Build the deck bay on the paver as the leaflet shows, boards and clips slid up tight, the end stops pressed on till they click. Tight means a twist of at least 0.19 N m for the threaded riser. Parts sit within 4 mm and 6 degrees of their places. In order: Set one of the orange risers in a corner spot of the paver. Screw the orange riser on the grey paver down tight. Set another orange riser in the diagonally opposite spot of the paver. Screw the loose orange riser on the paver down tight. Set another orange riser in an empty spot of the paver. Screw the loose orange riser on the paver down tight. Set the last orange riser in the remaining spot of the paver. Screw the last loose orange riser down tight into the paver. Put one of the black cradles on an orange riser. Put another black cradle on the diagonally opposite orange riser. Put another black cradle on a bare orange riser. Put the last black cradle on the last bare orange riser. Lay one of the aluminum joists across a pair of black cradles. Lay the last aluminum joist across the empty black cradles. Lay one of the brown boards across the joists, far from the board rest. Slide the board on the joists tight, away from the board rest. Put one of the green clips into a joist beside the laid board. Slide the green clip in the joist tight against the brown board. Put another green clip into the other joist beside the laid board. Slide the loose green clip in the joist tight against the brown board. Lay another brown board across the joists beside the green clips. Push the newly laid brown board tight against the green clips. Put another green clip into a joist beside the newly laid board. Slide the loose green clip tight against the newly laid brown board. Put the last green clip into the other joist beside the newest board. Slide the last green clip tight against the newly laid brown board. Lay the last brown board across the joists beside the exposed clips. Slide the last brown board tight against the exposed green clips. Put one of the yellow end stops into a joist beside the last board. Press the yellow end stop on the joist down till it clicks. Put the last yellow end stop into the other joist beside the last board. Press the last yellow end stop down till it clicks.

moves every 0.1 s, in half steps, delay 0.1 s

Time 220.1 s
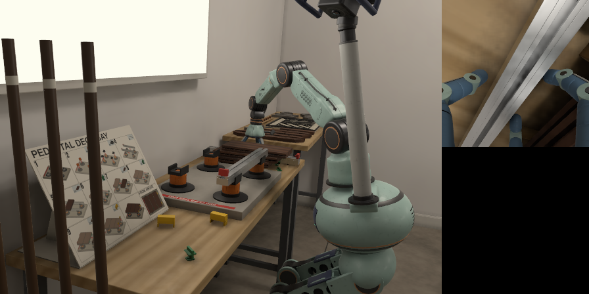C513 R541621744497600493463493407080t500452647i542524646m459524646e568518675

Rt500506500i495497500m505497500
Rt500512500i490494500m510494500
Rt500512500i490494500m510494500
Rt500512500i490494500m510494500
Rt500513500i490494500m510494500
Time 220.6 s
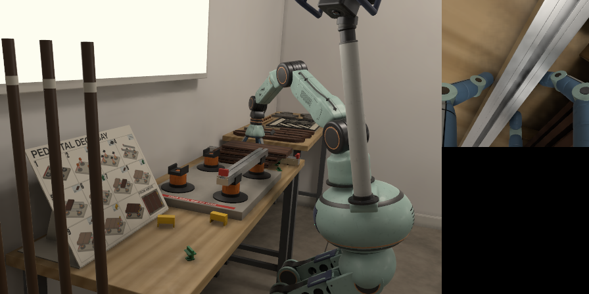C513 R541621744497600493463493407060t500463647i533519646m467519646e568518675

Rt500500499i490494500m510494500
Rt500503499i499499500m504496500
Rt500517494i485489493m514489493
Rt500532487i472481483m527481483
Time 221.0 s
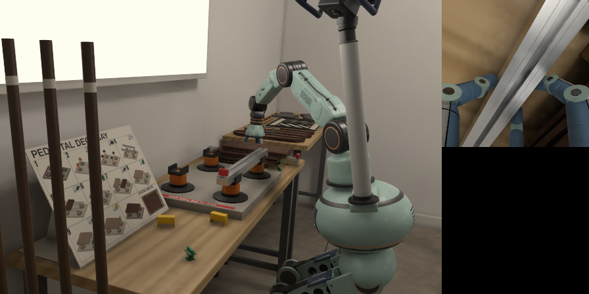C513 R541621744497600493463493407049t500464647i527517647m475517647e568518675

Rt500540479i462475472m536475472
Rt500540479i471475477m528475477
Rt500543476i483475484m517475484
Rt500541479i491474488m510474488
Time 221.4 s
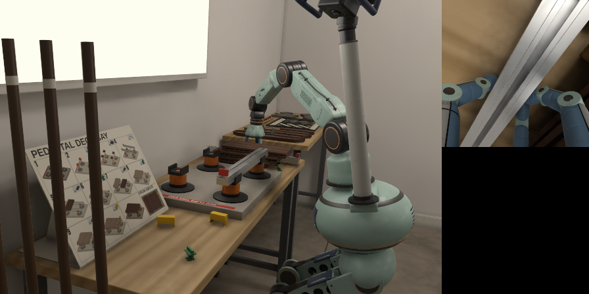C513 R541622744497600493463493407029t500466647i506515639m494515639e568518675

Ri492473488m509474488
Rt500541478i492472488m508473488
R502494501i493472488m507472488
R502470501i494471488m506472489
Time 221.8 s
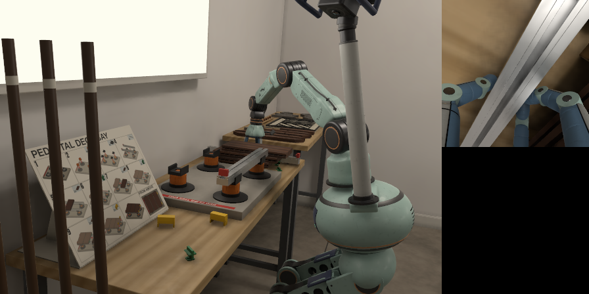C513 R541621744497600493463493407028t500466647i506515640m494515640e568518675

R501438503i496471489m505472489
R498406499500502500500i497470489m504471489
R495382493500506500500t500542477i498470489m503471489
R485376481501510498500i499470489m502470490
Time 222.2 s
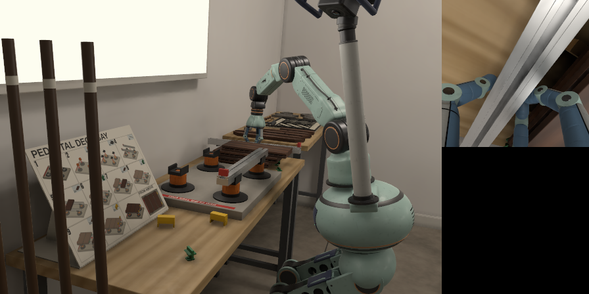C513 R540603744497600493461493408028t500465647i507514640m494514640e570510670

R477384463501516498500i499470490m500470490
R461404441501526498500
R448428418499534497500
R441462406499540497500
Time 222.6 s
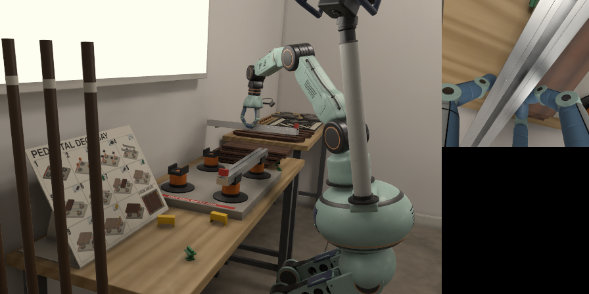C513 R532582731498600495445494417028t500465647i507514641m494514640e570499658

R437486397501542498500
R434498390499544497500
R434500390499544497500
R433500392501544498500
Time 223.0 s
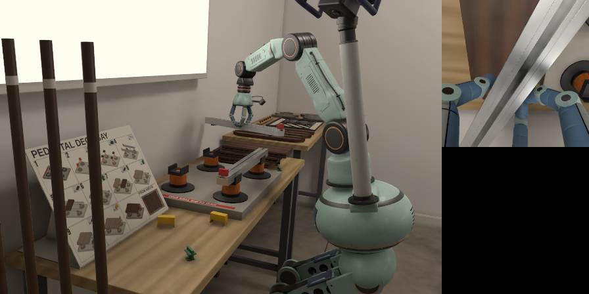C513 R518581708498600496421496439028t500464647i507514641m493514641e567490643

R434498393500544500500
R434500393498544499500t500543476i500470490
R434500393499544497500
R434500393501544498500
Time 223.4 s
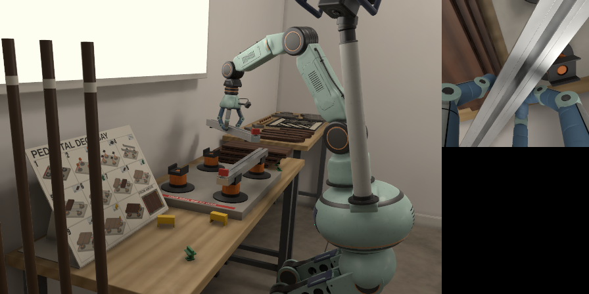C513 R504581684499600498405498469028t500464647i507514641m493514641e566487632

R434500393500544500500
R434500393500544500500
R434500393500544500500
R433500395500544500500
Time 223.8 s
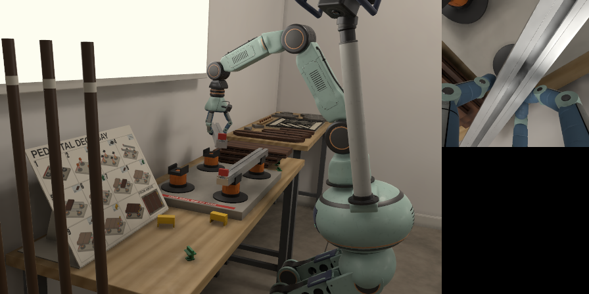C513 R489582661499600500400499501028t500464647i507514641m493514641e562486625

R437502397500542500500t500544475i501470490m499471490
R448504414498536499500
R458506430497530501500
R466510448499522502500
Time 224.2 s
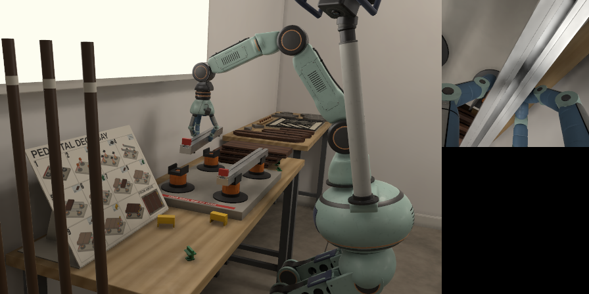C513 R477583641499600500404499529028t500465647i507514641m493514641e557489620

R475516462500516500500
R484524475500510500500
R493528487
R499518497500502500500
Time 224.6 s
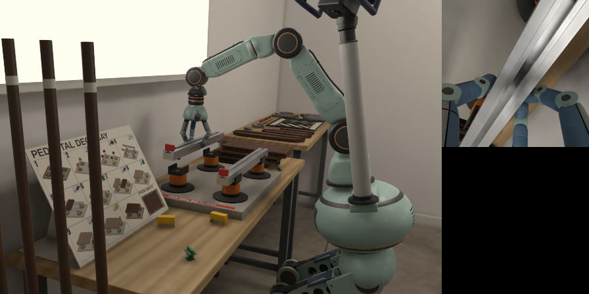C513 R473589635499600501407499536028t500465647i507514641m493514641e553491618

hold
hold
hold
hold
R500512500498500495500
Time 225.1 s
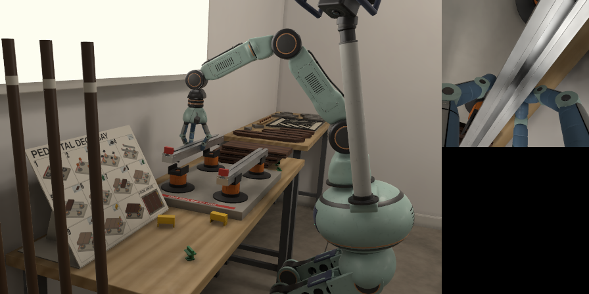C513 R473589635499600501407499537028t500465647i507514641m493514641e552491618

R499528497500500491500
R498532499501500494500
R500528500
R500526500
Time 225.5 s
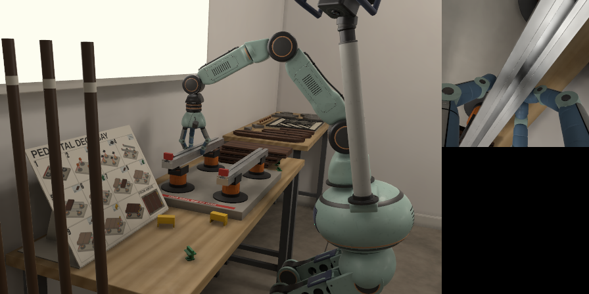C513 R473595635503600501407503537028t500465647i507514641m493514641e548495619

R500524500
R500514500
hold
hold
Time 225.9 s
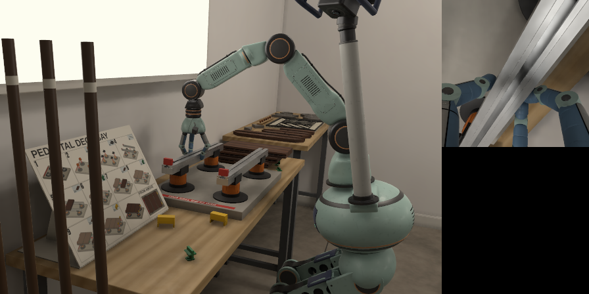C513 R473599635503600501407502537028t500465647i507514641m493514640e547496619

R503504504
R505504507
R506504510
R505504512
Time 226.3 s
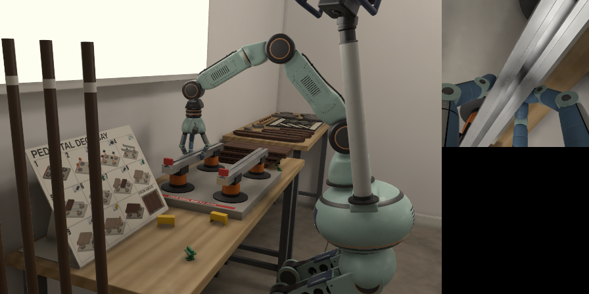C513 R474599635503600501407502537028t500465647i507514641m493514640e547495620

hold
hold
hold
R503504506
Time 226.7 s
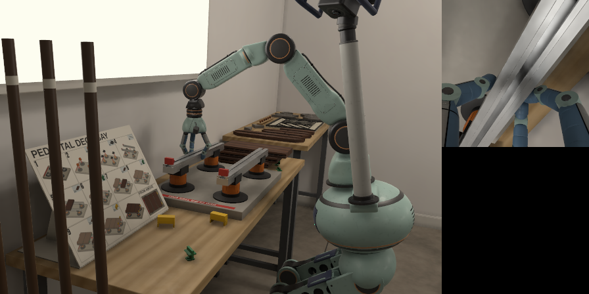C513 R474599636503600501407502537028t500465647i507514641m493514640e548495620

R504504509
R505504507
R503504504
hold
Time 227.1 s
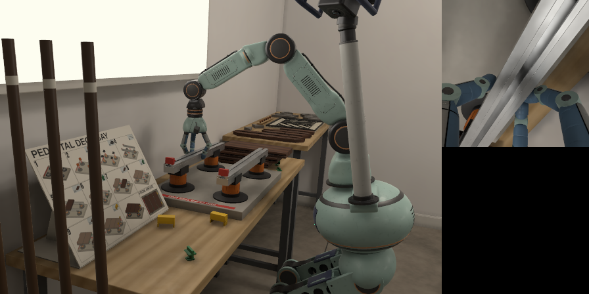C513 R474599638503600501407502537028t500465647i507514641m493514640e548495620

hold
R503504506
R504504509
R505504507
R503504504
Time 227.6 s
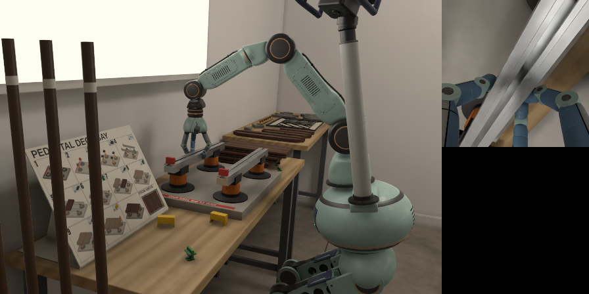C513 R475599639503600501407502537028t500465647i507514641m493514640e548495621

hold
hold
R499504497
R497504492
R497504489
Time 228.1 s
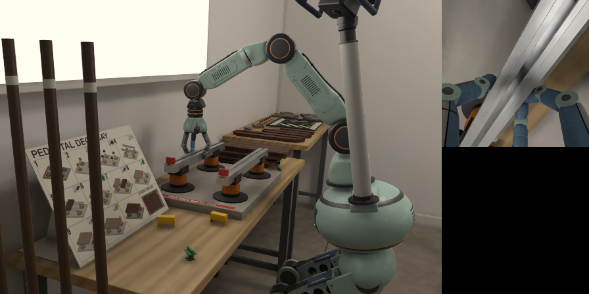C513 R475599638503600501407503537028t500465647i507514641m493514640e548495621

R496504486
R497504485
R497504485
R496504486
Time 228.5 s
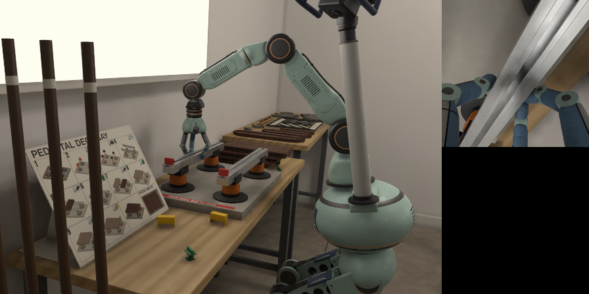C513 R474599636503600501407502537028t500465647i507514641m493514640e547496620

R495504488
R496504491i501470491m500470491
hold
hold
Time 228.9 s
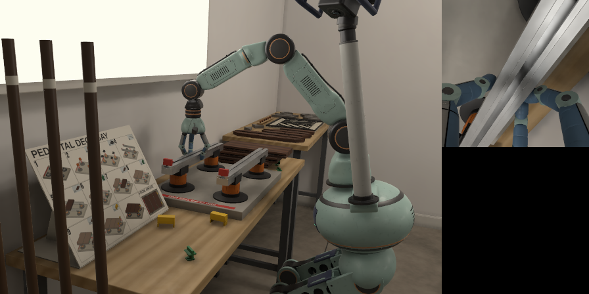C513 R473600634503600501407503537028t500465647i507514641m493514641e547496619

hold
R500500496
R497500492
hold
R498500495
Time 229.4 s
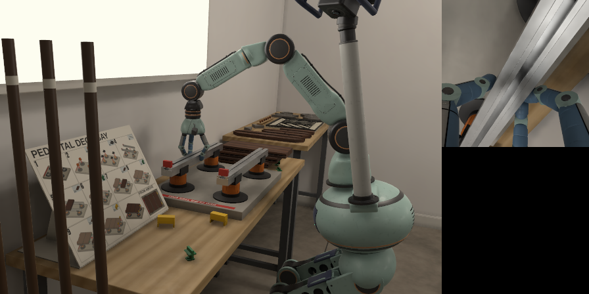C513 R473600633503600501407502537028t500465647i507514641m493514641e547496619

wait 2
R501500503
R504502509t500535484i501477494m501477494
R504502509t500513496i499493498m501493498
Rt500499500i501501500m499501500
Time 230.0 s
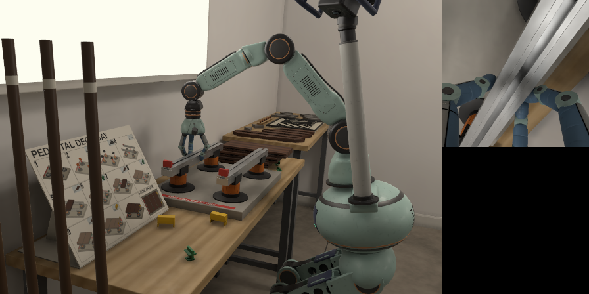C513 R473600634503600501407502537028t500464647i507514641m493514641e547496619

Rt500497500i502502500m497502500
Rt500496500i504502501m495502501
Rt500484499i527512504m473512504
Rt500482499i535511504m465511504
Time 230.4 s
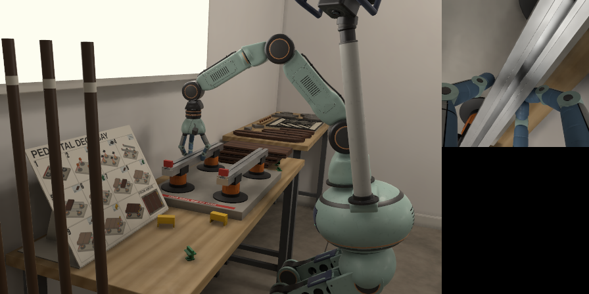C513 R473600635503600501407503537036t500460647i510516642m490516641e547496619

Rt500490500i527508504m473507504
Rt500502500i514502501
hold
Rt500505500
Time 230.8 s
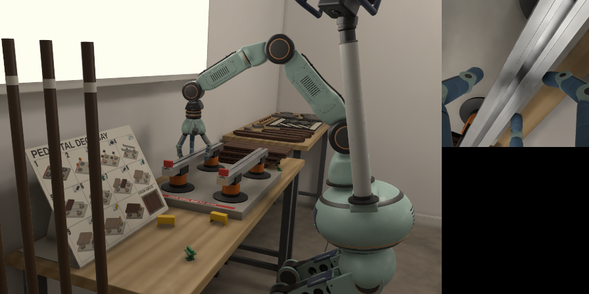C513 R473600635503600501407503537081t500449647i540525646m460525646e547496619

Ri501499500m499499500
hold
hold
R500478500
R502456501
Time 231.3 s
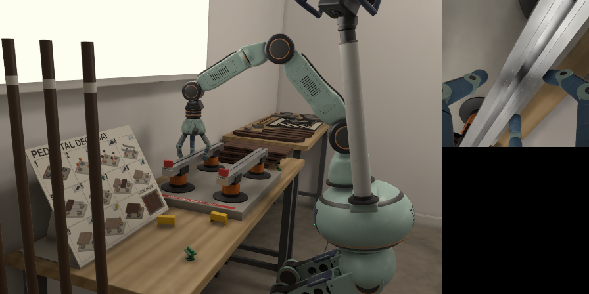C513 R473599635503600501407503537080t500452647i541524646m459524646e548495619

R509452509498500499500
R519458519497500496500
R532470533498500495500
R545478544497500494500
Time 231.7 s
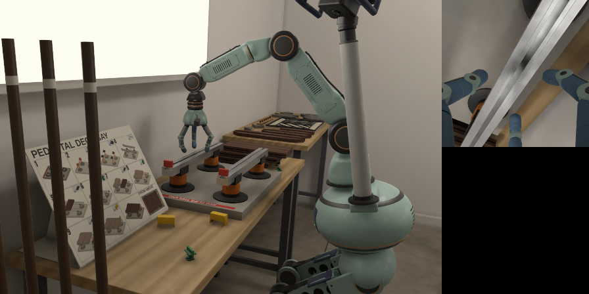C513 R476590638505600500407504537080t500452647i541524646m459524646e552492620

R563484560496500491500
R578488575497500489500
R587492584495500488500
R590494586495500488500
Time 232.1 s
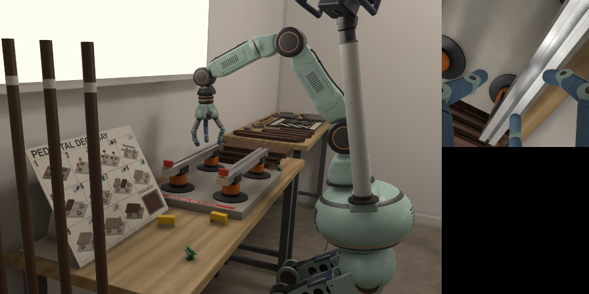C513 R491586652511599497408511537080t500452647i541524646m459524646e559488625

R590496586496500486500
R589496585496500486500
R589496588496500486500
R590496586496500486500
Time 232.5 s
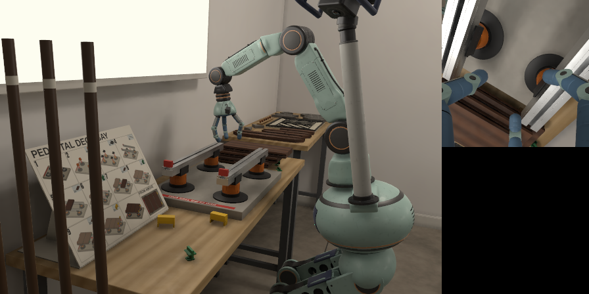C513 R511585671520598492409521536080t500452647i541524646m459524646e564487631

R589496585496500486500
R589498588496500486500
R589498588496500486500
R587498584496500486500
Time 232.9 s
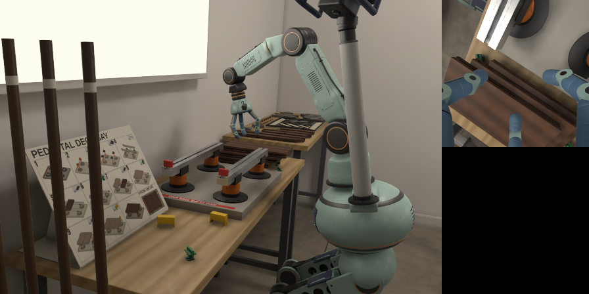C513 R531584690528595488412531535080t500452647i541524646m459524646e566489639

R576502574498498487500
R563506560498498490500
R546508545499500493500
R534512534498500495500
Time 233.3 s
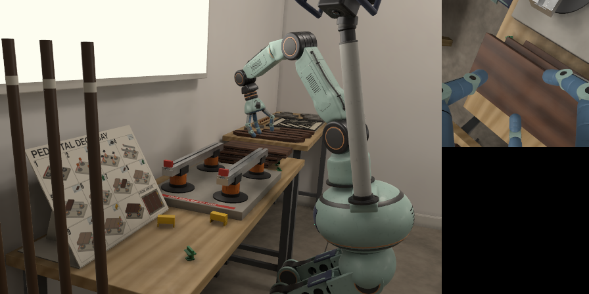C513 R547585705535592486414538534080t500452647i541524646m459524646e568492647

R522520523500500496500
R511524513
R506518506
hold
